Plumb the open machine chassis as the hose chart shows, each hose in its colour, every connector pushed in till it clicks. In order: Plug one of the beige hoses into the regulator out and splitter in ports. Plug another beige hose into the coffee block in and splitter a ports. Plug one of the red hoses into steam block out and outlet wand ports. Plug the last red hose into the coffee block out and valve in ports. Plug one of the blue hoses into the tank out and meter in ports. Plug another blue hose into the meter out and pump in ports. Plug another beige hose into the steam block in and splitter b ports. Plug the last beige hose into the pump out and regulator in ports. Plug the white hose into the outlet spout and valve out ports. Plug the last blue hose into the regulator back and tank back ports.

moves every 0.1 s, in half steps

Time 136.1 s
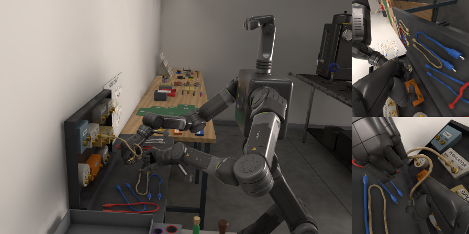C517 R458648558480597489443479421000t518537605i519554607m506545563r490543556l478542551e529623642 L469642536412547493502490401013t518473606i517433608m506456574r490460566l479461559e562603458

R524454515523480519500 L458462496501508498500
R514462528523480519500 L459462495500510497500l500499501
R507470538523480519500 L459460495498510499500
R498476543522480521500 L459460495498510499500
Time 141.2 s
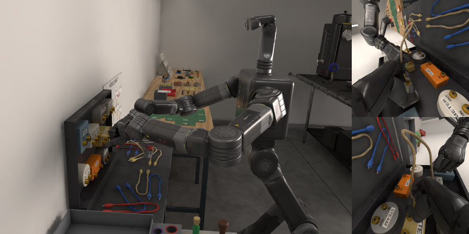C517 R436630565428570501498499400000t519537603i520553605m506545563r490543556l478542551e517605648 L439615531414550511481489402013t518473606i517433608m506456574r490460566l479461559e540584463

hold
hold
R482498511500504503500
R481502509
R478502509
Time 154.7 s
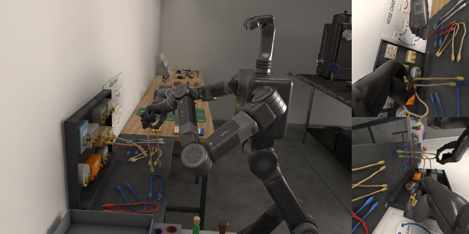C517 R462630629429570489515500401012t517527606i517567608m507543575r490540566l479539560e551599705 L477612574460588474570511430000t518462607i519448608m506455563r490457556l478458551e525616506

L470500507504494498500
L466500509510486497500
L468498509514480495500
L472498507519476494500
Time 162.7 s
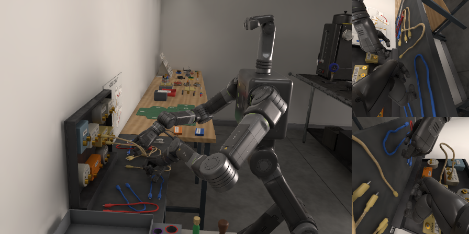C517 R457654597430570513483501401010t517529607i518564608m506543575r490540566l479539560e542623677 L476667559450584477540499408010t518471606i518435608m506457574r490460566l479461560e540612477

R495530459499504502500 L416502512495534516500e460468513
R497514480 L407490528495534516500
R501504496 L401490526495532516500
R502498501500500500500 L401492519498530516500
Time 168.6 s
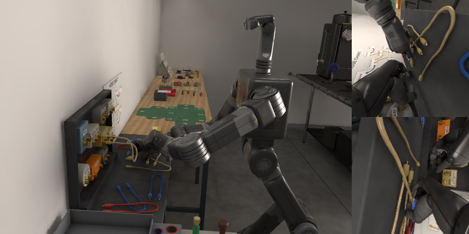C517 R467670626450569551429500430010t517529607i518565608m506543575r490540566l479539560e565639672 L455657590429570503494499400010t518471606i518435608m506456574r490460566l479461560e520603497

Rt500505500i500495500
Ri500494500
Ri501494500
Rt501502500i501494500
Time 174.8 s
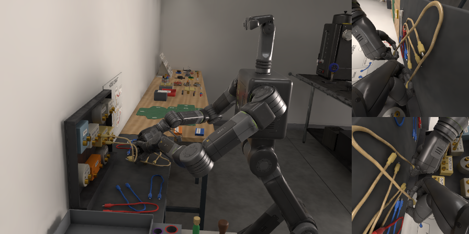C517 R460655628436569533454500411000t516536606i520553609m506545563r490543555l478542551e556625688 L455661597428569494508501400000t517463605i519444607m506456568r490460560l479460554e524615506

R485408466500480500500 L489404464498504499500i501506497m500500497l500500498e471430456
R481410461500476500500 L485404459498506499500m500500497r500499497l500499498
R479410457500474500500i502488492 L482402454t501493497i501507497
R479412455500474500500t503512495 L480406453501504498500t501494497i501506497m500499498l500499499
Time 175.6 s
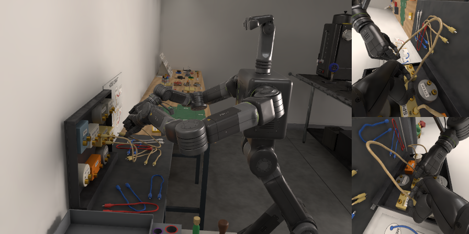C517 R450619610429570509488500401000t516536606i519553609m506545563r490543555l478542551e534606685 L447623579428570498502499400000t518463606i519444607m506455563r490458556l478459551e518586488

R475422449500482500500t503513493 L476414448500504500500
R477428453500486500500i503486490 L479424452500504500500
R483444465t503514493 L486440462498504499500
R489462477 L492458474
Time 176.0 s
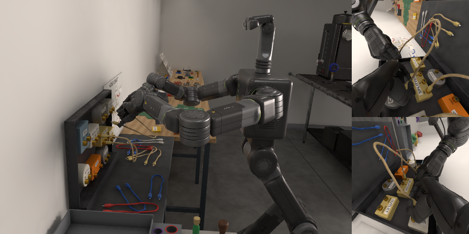C517 R445606600428570502498500400000t516536606i519553609m506545563r490543555l478542551e524599678 L442608570428570500499499400000t518463606i519444607m506455563r489457556l478458551e520577483

R497482490499500502500 L497480490500502500500
hold
R502498501t503515492i503485489
hold
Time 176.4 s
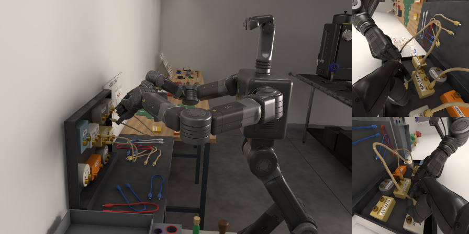C517 R444604599428569502498500400000t516536606i519553609m506545563r490543555l478542551e523598677 L442606568428570501498499400000t518463606i519444607m506455563r489457556l478458551e520576482

Ri503484489
L503498500
R516498499 L516498499
R540498500 L538498499e511492481
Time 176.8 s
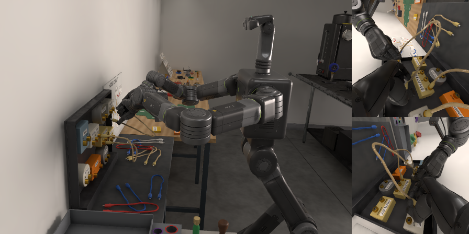C517 R446604599428569502498500400000t516536606i519553609m506545563r490543555l478542551e523598677 L443606568428570501498499400000t518463606i519444607m506455563r489457556l478458551e520576482

R567500500 L567500497
R590504502 L592502496
R603512502 L605506496t501493497i501507497
R609520501 L611514495t501491496i502508496
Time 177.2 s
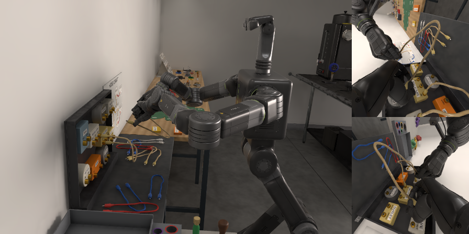C517 R464605599428569502498500400000t516536606i519553609m506545563r490543555l478542551e529601684 L462607567428569501498499400000t518463606i519444607m506455563r489457556l478458551e526576474

R606528499 L608524493t501490495i502510495
R602538496 L604534490t501488493i502511493
R596550494 L598546488t502487492i502513492
R588562493 L588560485t502485491i502514491
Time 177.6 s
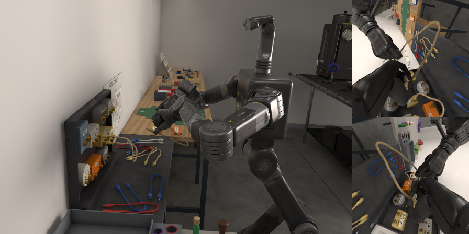C517 R485614598428569502498500400000t516536606i519553609m506545563r490543555l478542551e538608689 L483615565428569501498499400000t518462606i520445607m506455563r489457556l478458551e535581467

R570578490 L572574484
R551592485 L553586479
R529602484 L531598478t502487493i503512493
R508604486 L508602479t502486492i503513492
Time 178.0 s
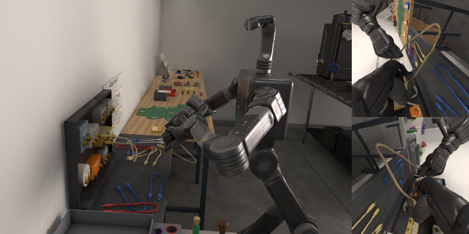C517 R494634595428569502497500400000t516536606i519553609m506545563r490543555l478542551e548618690 L492634561428570501498499400000t517462605i519445607m506455563r489457556l478458551e544591462

R485606486 L487602480t502487493i503512493e525534496
R465600487 L467596481t501492496i501508496e512528504
R446590490 L448586484t501494497i501506497e498524513
R428578494 L428574486e480518520
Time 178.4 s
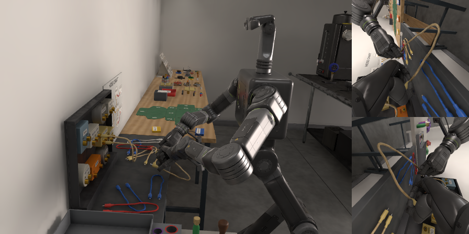C517 R486654592428569502498500400000t516536606i519553609m506545563r490543555l478542551e553625686 L485653557428570501498499400000t517463606i519444608m506455563r489457556l478458551e547598463

R411562499 L413556490502500501500t501492496i501508496e464508528
R400548503 L402542495t501490495i502510495
R396530505 L400528498t502488494i503511494
R395518507 L398518499t502487493i503512493
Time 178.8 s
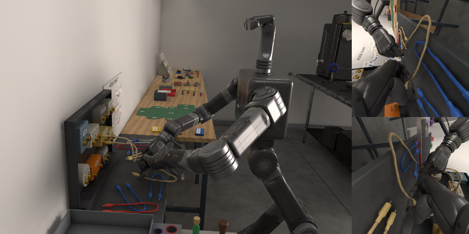C517 R465664593428569502498500400000t516536606i519553609m506545563r490543555l478542551e545623680 L464662556428570502497500400000t517463606i519445608m506455563r489457556l478458551e537598470

R405510507 L407508501t502485491i503514491
R424504506500500500500 L426502502500500500500t502484491
R452500504 L452498501t502486492i503513492
R480498503 L480496500t501491495i501509495
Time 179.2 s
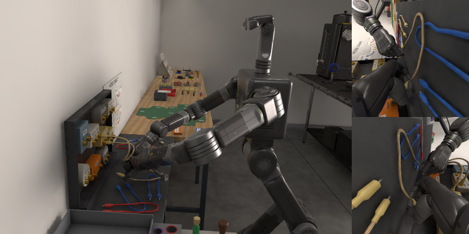C517 R451665594428570502497500400000t516536606i519553609m506545563r490543555l478542551e535617675 L450663556428570502497500400000t517462606i519445608m506455563r489457556l478458551e526591478

Lt501493497i501507497
hold
hold
Lt501492496
hold
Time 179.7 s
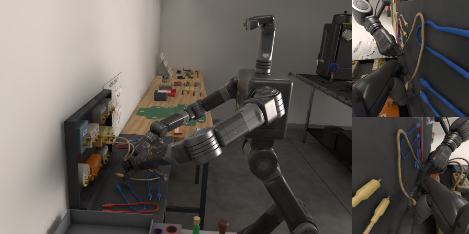C517 R451665594428570502497500400000t516536606i519553609m506545563r490543555l478542551e534617675 L450663556428569502498500400000t517463607i519445608m506455563r489457556l478458551e526591478

R500498503
L502498504
hold
hold
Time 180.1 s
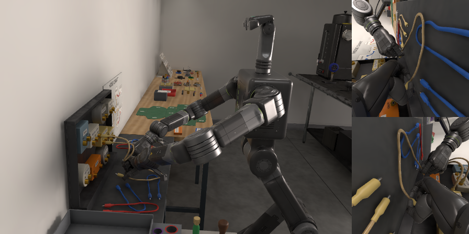C517 R451665594428570502497500400000t516536606i519553609m506545563r490543555l478542551e534617675 L450663556428569502497500400000t517463607i519445608m506455563r489457556l478458551e526591479

hold
R502508501
R502520501
R504526501
R503522500
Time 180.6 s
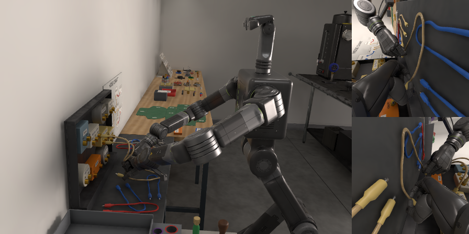C517 R451669594428570502497500400000t516536606i519553609m506545563r490543555l478542551e535618674 L450663556428570502498500400000t517463607i519445608m506455563r489457556l478458551e526591479

R503512500
hold
hold
hold
Rt502507498i501494495m500499503r499499502l500499501
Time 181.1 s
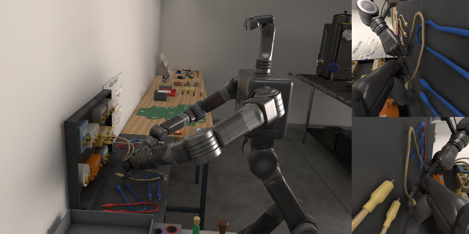C517 R451670594428570502498500400000t516536606i519553609m506545563r490543556l478542551e535619674 L450663556428569502497500400000t517463607i519445608m506455563r489457556l478458551e526591479

Rt499490506i498513503m500498507r500498506l501499503
R502498501t499477506i496527504m500499507r500499506l501497506
Rt497478505i496529504r500498507l501498507
Rt499484501i498517501m500500506r500499505
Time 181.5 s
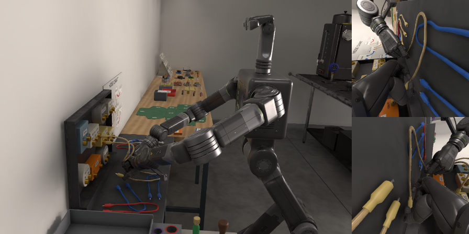C517 R451670594428570502498500400032t514515612i515581613m506544570r490541564l479539558e535619674 L450663556428569502498500400000t517463607i519445608m506455563r489457556l478458551e526591479

Rt499490500r500499503
Rt500495500r500500502l500500501
R502496501
R504478501
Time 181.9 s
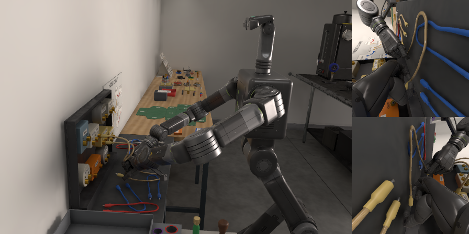C517 R451670594428570502498500400039t514509612i515583613m506543575r490540566l479539559e535619674 L450663556428570502498500400000t517463607i519445608m506455563r489457556l478458551e526591479

R507456500t501501500
R510444500499500502500t501502500
R512448501t501502500
R510468500
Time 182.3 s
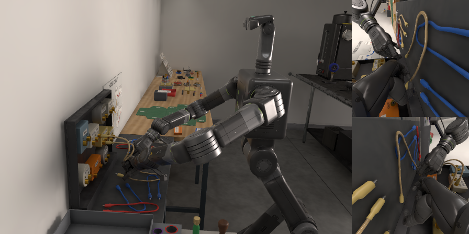C517 R453660594428569502498500400037t515511612i515583613m506543575r490540566l479539560e535617677 L450663556428569502497500400000t517463607i519445608m506455563r489457556l478458551e526591479

R504486501
hold
hold
hold
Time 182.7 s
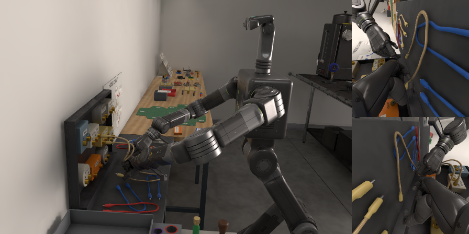C517 R453660594428569502498500400037t515511612i515583613m506543575r490540566l479539560e535616677 L450663556428570502498500400000t517463607i519445608m506455563r489457556l478458551e526591479

hold
hold
hold
hold
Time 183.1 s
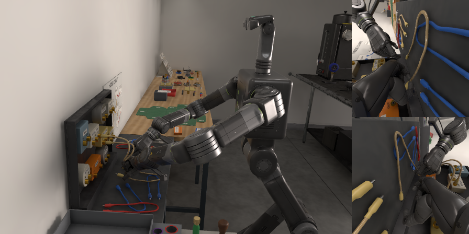C517 R453660594428569502498500400037t515511612i515583613m506543575r490540566l479539560e535616677 L450663556428569502497500400000t517463607i519445608m506455563r489457556l478458551e526591479

hold
hold
hold
hold
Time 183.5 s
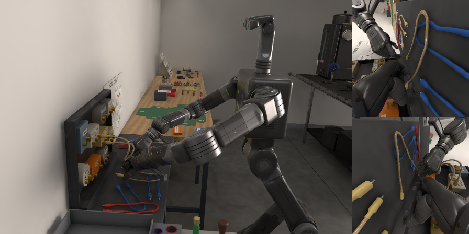C517 R453660594428569502498500400037t515511612i515583613m506543575r490540566l479539560e535616677 L450663556428569502497500400000t517463607i519445608m506455563r489457556l478458551e526591479

hold
Rt501503496i501496496
Rt501509494i501491495
Rt502512495i502488496
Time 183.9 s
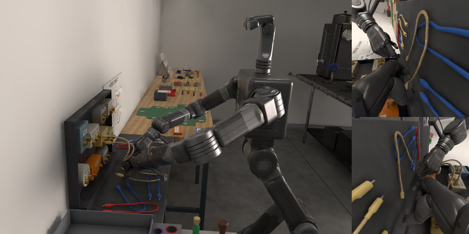C517 R453660594428569502498500400027t516517608i516576609m506543575r490540566l479539560e535616677 L450663556428569502497500400000t517463607i519445608m506455563r489457556l478458551e526591479

Rt501511498i501490499
Rt501510499
Ri501495500
Rt500495500i501497499m500500499r500500499
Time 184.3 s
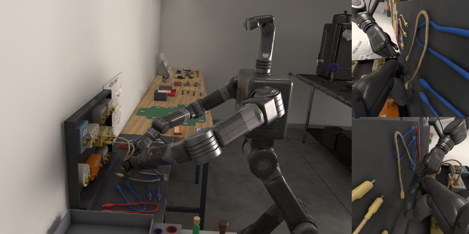C517 R453660594428569502498500400011t517528606i517567608m506543575r490540566l479539560e535616677 L450663556428569502497500400000t517463607i519445608m506455563r489457556l478458551e526591479

Rt500500499i501492497m500500497r500500497l500501498
Rt500499500i500498500m499500500r500499500l501500500
Rt501503500m500500501r500500501l500500501
Rt500501500i500500501l500500501
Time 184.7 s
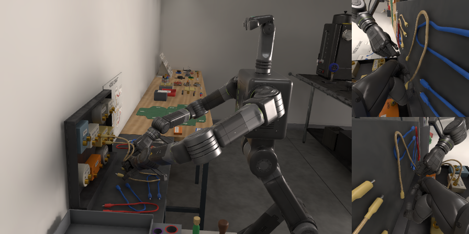C517 R453660594428569502498500400011t518527606i518564608m506543574r490540566l479539560e535616677 L450663556428569502497500400000t517463607i519445608m506455563r489457556l478458551e526591479

Rt500506498i501494497m500500498r500501498l500500498
Rt500501500i500499500m500501500r499500500l501500500
Rt500500501i499503501m500500501r500500501l500500501
Rt500499501l500500501
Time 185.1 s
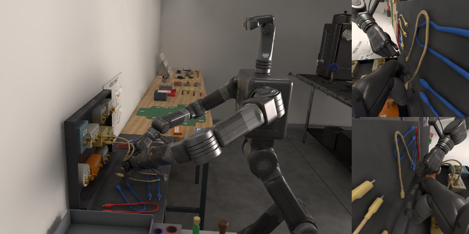C517 R453660594428569502498500400009t517529606i518563608m506543574r490540566l479539560e535616677 L450663556428569502497500400000t517463607i519445608m506455563r489457556l478458551e526591479

hold
hold
hold
R494506491500510500500
